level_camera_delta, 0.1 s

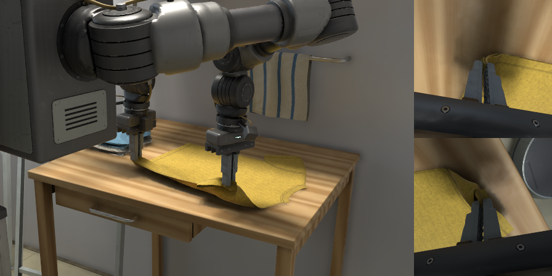R 62 451 1099, 0 100 -3, -77 -2 -64, 4. L -180 478 1319, -2 100 -3, 56 4 83, 5. Base. Camera 524, 1 31 95, 100 -3 0

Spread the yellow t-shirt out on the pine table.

R510484515497491500497 L502493503495500503502
